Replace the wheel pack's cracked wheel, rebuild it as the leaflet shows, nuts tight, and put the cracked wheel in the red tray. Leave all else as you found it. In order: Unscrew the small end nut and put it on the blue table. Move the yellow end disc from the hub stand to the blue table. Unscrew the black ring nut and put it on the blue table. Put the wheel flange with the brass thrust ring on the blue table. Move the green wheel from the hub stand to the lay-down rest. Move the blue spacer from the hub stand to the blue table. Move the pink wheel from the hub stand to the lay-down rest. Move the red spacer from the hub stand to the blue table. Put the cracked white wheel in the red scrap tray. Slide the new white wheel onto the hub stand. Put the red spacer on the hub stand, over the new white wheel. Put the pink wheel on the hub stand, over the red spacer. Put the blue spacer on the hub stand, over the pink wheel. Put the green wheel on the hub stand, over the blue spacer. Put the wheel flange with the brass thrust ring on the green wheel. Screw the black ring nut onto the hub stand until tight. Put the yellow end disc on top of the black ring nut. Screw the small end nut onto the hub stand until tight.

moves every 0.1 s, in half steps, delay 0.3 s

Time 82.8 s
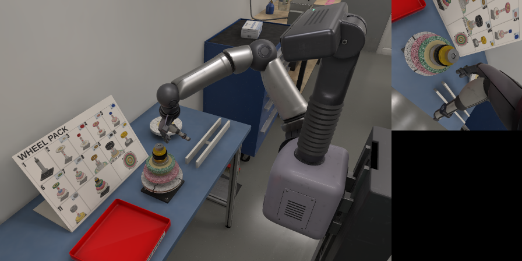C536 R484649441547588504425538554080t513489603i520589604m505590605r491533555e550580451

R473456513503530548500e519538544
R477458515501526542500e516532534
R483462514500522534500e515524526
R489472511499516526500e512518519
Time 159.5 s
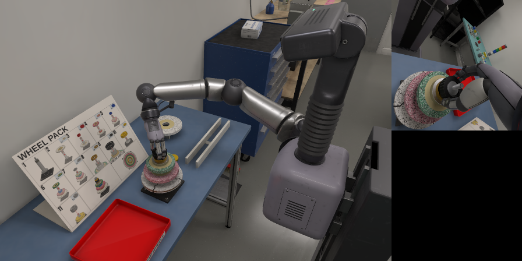C536 R470659436500600499543499410044t511512605i520568605m506569605r491536547e530615456

hold
Rt504526494i498486498
hold
hold
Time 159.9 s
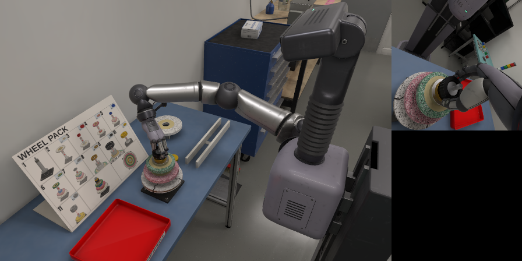C536 R470658436500600499550499414044t511511604i520568605m506569605r491536547e529615455

hold
R502472496
R502448496
R502424496
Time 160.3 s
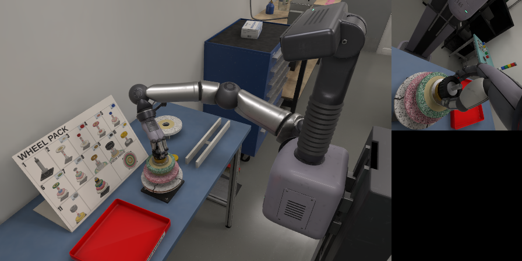C536 R470658436501600500550499414044t512511605i520568605m506568605r491536547e529615455

R502420500500502500500
R504440520500516500500e508484503
R507472542500534500500
R509514563500552500500
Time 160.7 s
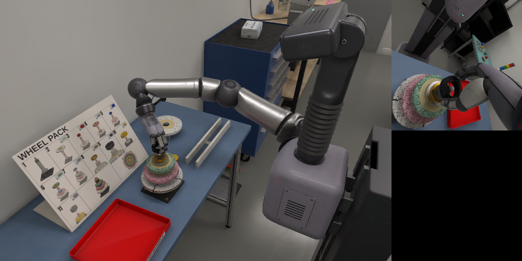C536 R470648436500600500550499414044t512511605i520568605m506568605r491536547e528610453

R510542573500560500500
R513560577500566500500
R513564577500566500500
R513566577500566500500
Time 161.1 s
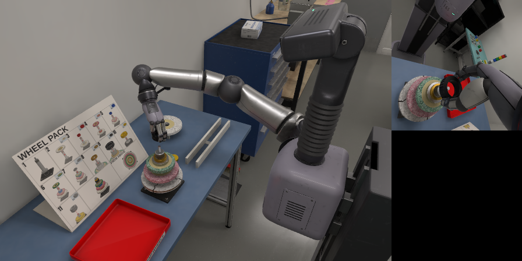C536 R471645444500600500529500404044t512511605i520568605m506568605r491536547e535611460

R513566577500566500500
R513566577500566500500
R511564577502566502500
R511564577502566502500e556532532
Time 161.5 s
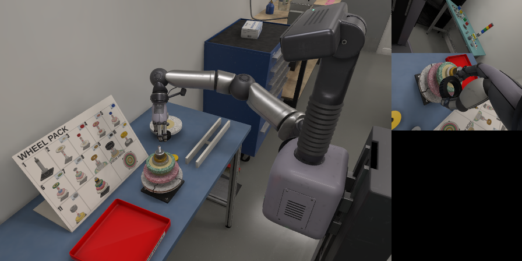C536 R473658458500600499488499401044t512511605i520568605m506568605r491536547e546615470

R511566577500566500500e551528524
R513564579500566500500t504526494e545524521
R513566579500566500500e540524518
R513566577502566500500
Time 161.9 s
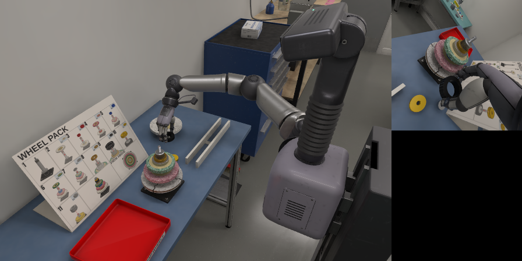C536 R475670473500600500448500414044t512511605i520568605m506568605r491536547e556620476

R510570573502564502500
R508576557502550502500
R506580536500532500500
R504568516
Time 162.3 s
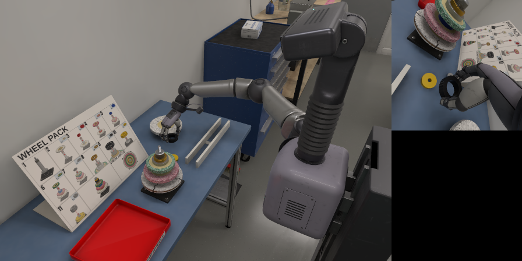C536 R477683488500600499418500443044t514511605i520568605m506568605r491536547e563624479

R500548504t500526494m499487497
R500522498502502502500
hold
hold
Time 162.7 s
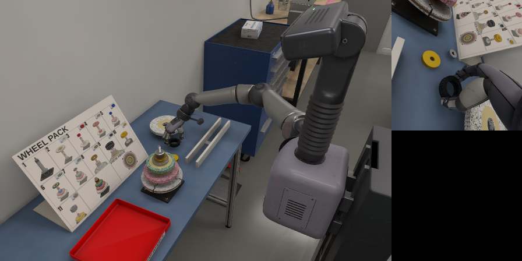C536 R478697495500600499408500460044t515511605i520568605m506568605r491536547e562630479

hold
R500498498
Rt501520497i499489499m500490498
Rt500507500i500496500m500497500
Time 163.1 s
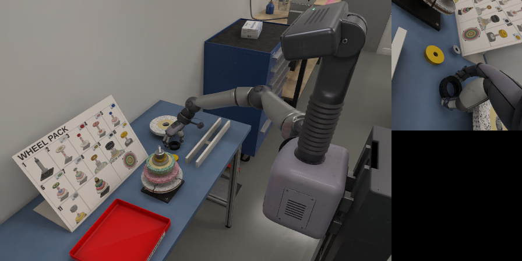C536 R478699495499600500408499460044t513511605i520568605m505568605r491536547e562630479

Rt500499500i500501500m500501500
Rt500498500i500502500m500502500
Rt500497500i500504500m500503500
Rt500497500i500504500m500504500
Rt500488500i500511500m500511500r500499504
hold
Rt499492500r500499504
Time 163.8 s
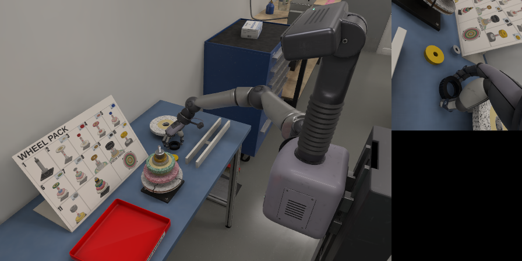C536 R478699495500600500408499460052t513507605i520572606m505571606r491536547e562630479

Rr500499504
Rr500499504
Rt500501500
R500492498
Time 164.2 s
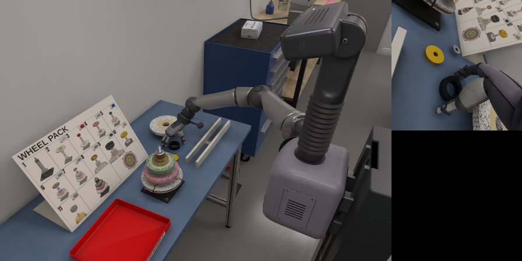C536 R478699495500600500408499460072t513497605i520581606m505581606r491535552e562630479

R500468498
R501440494
R497416470498508500500
R493404442496518498500
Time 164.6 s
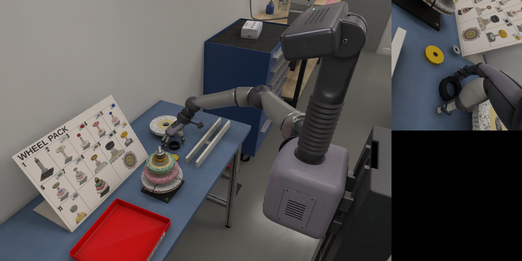C536 R478697495500600500408500460071t513498605i520581606m505581606r491534555e562629479

R490402409492528499500e536436502
R487404387490536499500e532432496
R486406373488540499500e523426489
R485406369488542499500
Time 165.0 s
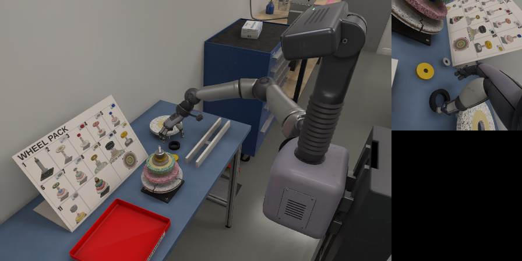C536 R476681486500600498405499469071t513498605i520581606m505581606r491534555e568619480

R485408369488544499500
R485408369488544499500
R483410371488544499500e476404448
R486418377488540499500
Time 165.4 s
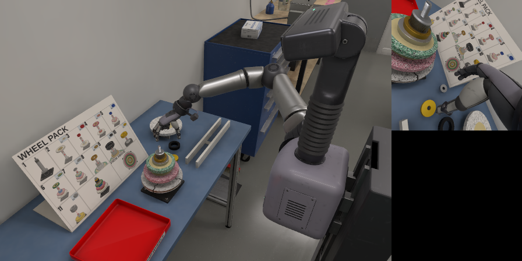C536 R474664463498600491400498494071t513498605i520581606m505581606r491534555e569604476

R489454399490534499500
R491496424492526499500
R495538458
R496562480
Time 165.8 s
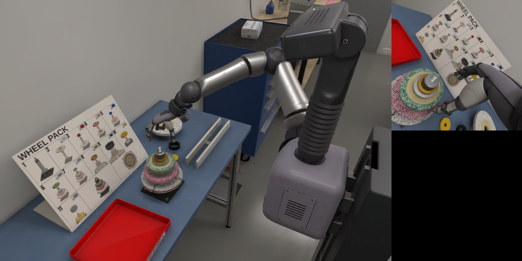C536 R471650441496599485402499519071t513498605i520581606m505581606r491534555e565587466

R499576494e472516499
R500572498e472522503
R502548498
hold
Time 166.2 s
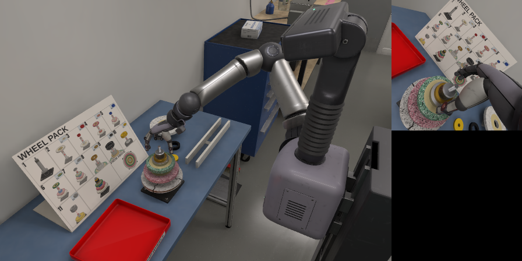C536 R470660436495599484403500525071t513498605i520581606m505581606r491534555e559586463

hold
hold
R500500498
hold
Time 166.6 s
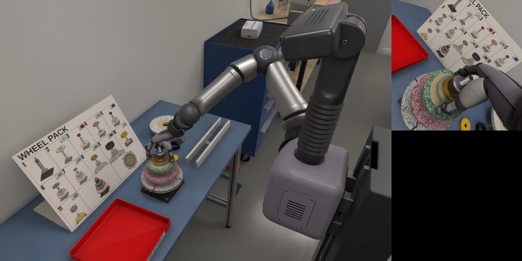C536 R471666436495599483403499525071t513498605i520581606m505581606r491534555e557588463

hold
hold
R498502498
Rm501500500
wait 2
R500500496t500507500i500493500m500492500
R501500494t500510500i500489500m500488500
Ri500489500
Rt500509500i500490500m500490500
Rt500500499i500500499m500499500
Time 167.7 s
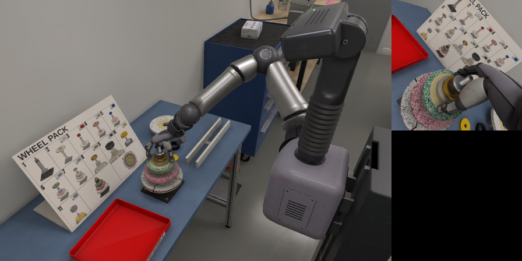C536 R470666436495599484403499525060t513503605i520575606m506576605r491534555e557588463

R502496498t500509500i500497500m499495499r500500499
R502478496t501518499i499493500m499492499r500500498
R500452498t501521498i499490500m499490498
R500426498t501521497i499488499m500487498r500500498
R502414498r500500498
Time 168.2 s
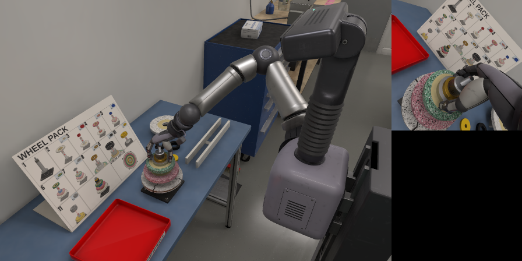C536 R470666435495599484403500525053t513506605i520572605m505572605r491534554e557587463

R500408496r500500498
R502412502t501521497r500500498e529492505
R511436529
R521470564r500501498
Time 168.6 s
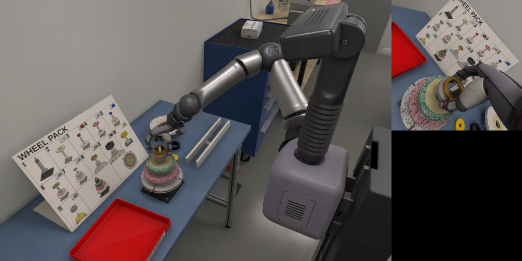C536 R470653435495599484403500525052t513507605i520571605m505571605r491534552e562584462

R531512597
R537542615
R542562624r500501498e554566550
R542566626e554572546
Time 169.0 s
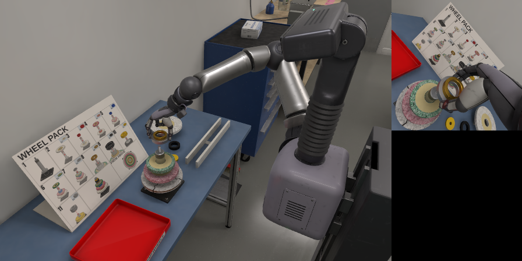C536 R473644443495599483403500525051t513506605i520570605m505571605r491535550e569587467

R542568626500502498500e549574541
R542566624e542568532
R544566624
R544566626
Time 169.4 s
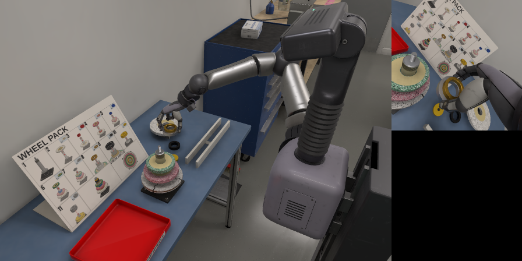C536 R480655466495598483403500525051t513506605i520570605m505571605r491536548e579599476

R542566626
R542566626
R542564626
R542564626
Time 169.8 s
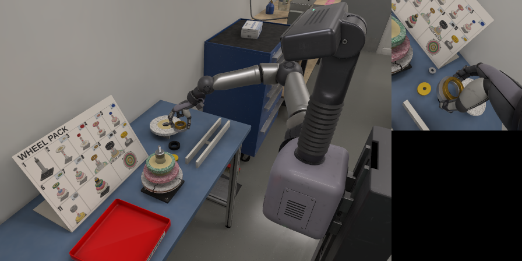C536 R488668489496598482403500526051t513506605i520570605m505571605r491536547e584610479

R542566626
R540568620
R531574593
R521580560
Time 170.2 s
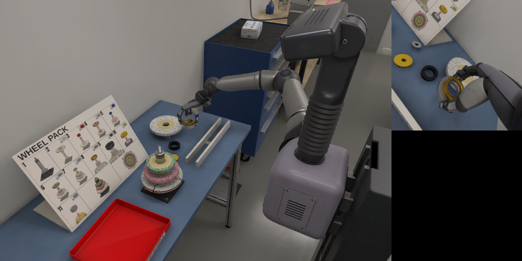C536 R495680512496598482403501526051t513506605i520570605m505571605r491536547e582619481

R509568527
R503548508
R500524500
hold
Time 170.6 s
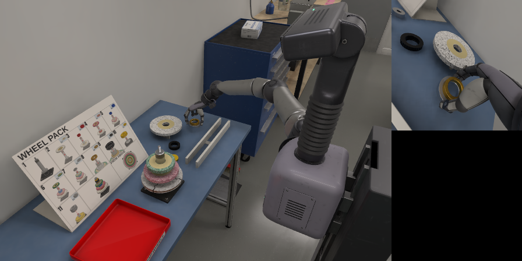C536 R501695528496598482403501526051t513506605i520570605m505571605r491536547e573629481

hold
hold
R500498498500500500500
hold
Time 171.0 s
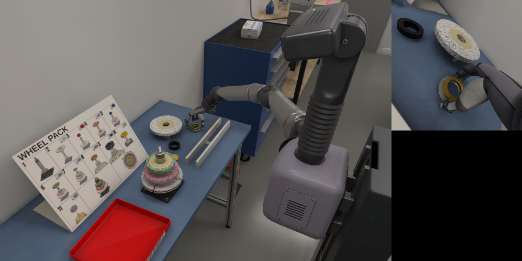C536 R500699529495598483403500526051t513506605i520570605m506570605r491536547e572631481

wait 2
Rt501514499i499494500m500493499
R502500498t500502500i500499500m500499500
R502502498500500498500t500499500i500501500m500501500
Rt500498500i500503500m500503500
Rt500497500i500504500m500504500
Rt500494500i500507500m500507500r500499501
Rt500493500i500508500m500511500r500499504
Rt500495500m499512500r500498505
Rt500498500m499510500r500499505
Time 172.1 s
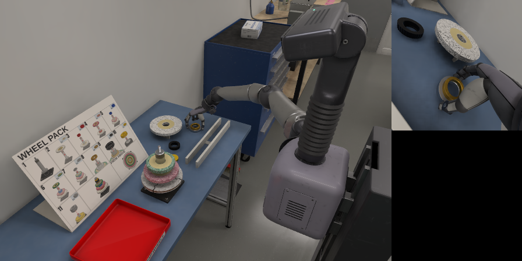C536 R501699529495598483403500526058t513503604i520574605m506573605r491536548e572631481

Rm499507500r500499504
R500500498
Rm499502501r500500502
R500490498m499500501
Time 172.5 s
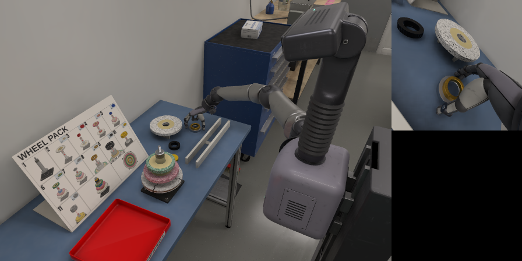C536 R501699529495598483403500526073t512497604i520581605m505584605r491534553e572631481

R500468498m499499501
R497442490m500497500
R490424469496496500500m501496500
R479422440494492501500
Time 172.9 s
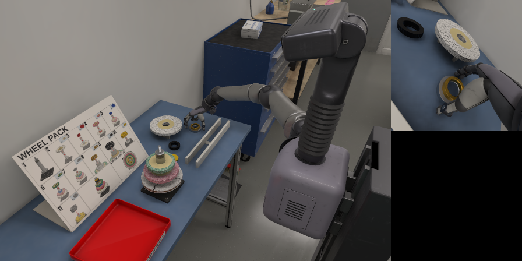C536 R501698529496598483403500526074t512497604i520581605m505586605r491534555e572630481

R466434409490490499500
R455446388488486497500m500499500
R452452377486484498500
R450452375484484500500
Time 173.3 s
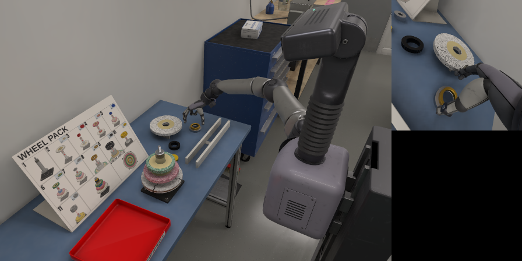C536 R498686523496598481403501523072t512497604i520581605m505582605r491534555e577621481

R449452373484484500500e493476495
R449452373484484500500e485476494
R451454373486484500500e477480495
R452454375486486500500
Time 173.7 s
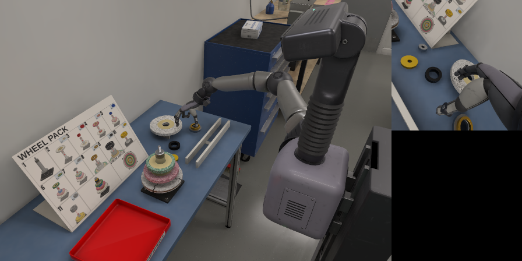C536 R489677501499596472401503514072t512497604i520581605m505582605r491534555e577615480

R450454375486486500500
R450452375484484500500
R452454377484484500500
R455458386486486500500
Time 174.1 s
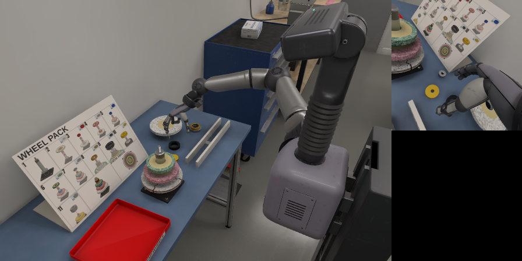C536 R481669478503593464400504504072t512497604i520581605m505581605r491534555e572611479

R463466404490488499500
R472474429492492499500
R485484459
R494492485498498500500
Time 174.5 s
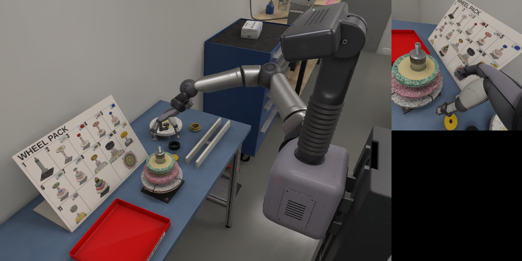C536 R472661456507589456400505494072t512497604i520581605m505581605r491534555e564606476

hold
hold
hold
hold
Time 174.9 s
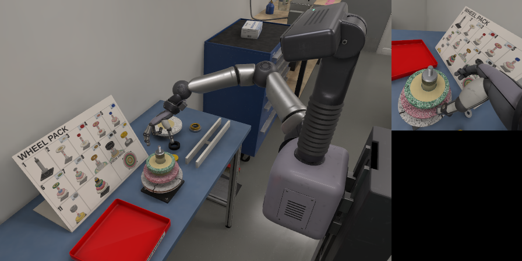C536 R469658449509588453401505491072t512497604i520581605m505581605r491534555e561605475

hold
R502498496
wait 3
Ri500501500
Rt500495499i500508497m500503499r500500503
Rt500484495i499518492m499513495r500503518
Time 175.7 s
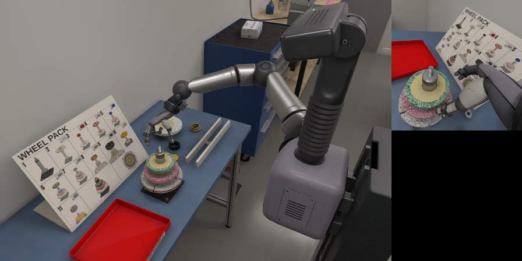C536 R469658449509588453401505491072t512497604i520581605m505581605r491534555e561605475

Rt499477490i498524487m499521491r498531540
Rt499478487i498522487m498522489r497564534
Rt499486489m499518490r498570516
Rt501493492r501551495
Rm500505496r501522491
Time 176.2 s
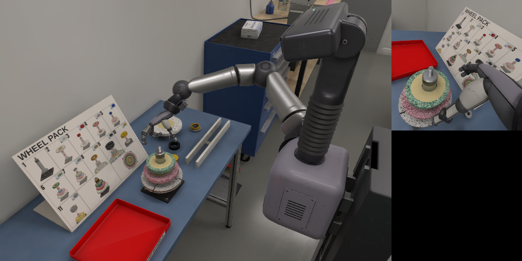C536 R469658449509588453401505491080t512476597i518604594m504600598r489558594e561605475

Rr501509494
R501504490t500504504i500494505m500495504r500496504
R502518468500500502500m500495504r500496504
R506534447i500493505
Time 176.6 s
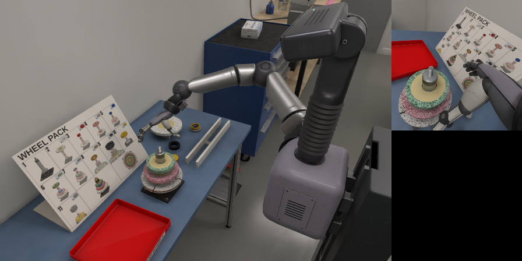C536 R469658449509588453401505491080t513469589i518610590m504610591r489609589e561605475

R507546435t500503503i500495503m500495504r500497502
R507552437e486506498
R504550445e484510498
R503542459t500502501
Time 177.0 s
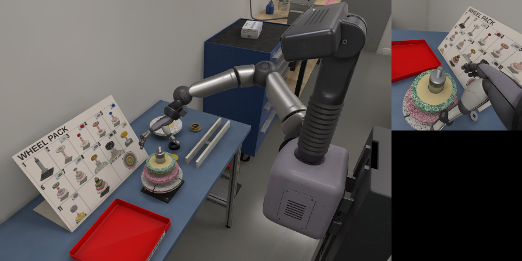C536 R470664442508588453400504491080t512473593i518603596m504605595r490605593e561605474

R503524475t500501500i500498501m500499500
Rt500499499i500501500m499500500
Rt500501500i500499500m500499500
Rt500507504i500496502m500497501
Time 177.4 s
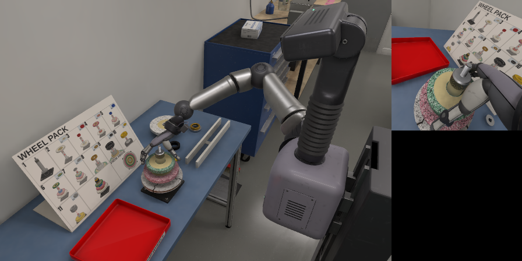C536 R471672434508588453400505491080t513476595i518601597m504602598r490603594e558606474

Rt500514507i500491504m500495502
R500500498t500501501i500496503m500495503r500494504
Rt500494497i500493505m500490506r500488507
R498500498t500492495i500504498m500491506r500488507
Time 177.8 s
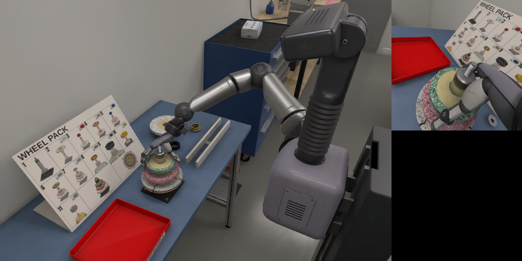C536 R471672434508588453400504491080t513480598i518597598m503599599r490603594e558606474

Rt500503502i500499500m500502499r500497502
hold
R502500498t500510505i500496502m500503497r500501500
Rt500509503i500495502m500499500r500498501
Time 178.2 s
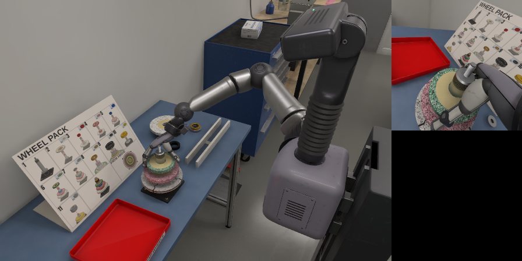C536 R471672434508588453400504491080t513476595i518598599m503592604r490592601e558606474

R500498498t500508503i500494503m500497502
Rt500508503i499493503m500497502r500498501
R500496498t500509503i499492503m500497501r500498501
R500494498498500500500t500511503i499491503m500496501r500498501
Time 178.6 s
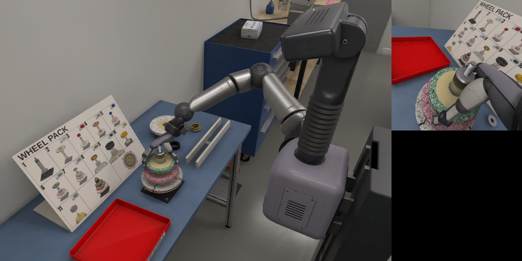C536 R471672434508588453400504491080t513484600i518596600m503595602r490592601e558606474

R500492498492500499500t500513504i499490504m500496501r500498501
R498486500490500499500i499489504m500495501r500497501
R500480500492500499500t500513503r500496501
R500474498t500515504i500488504
R500468498
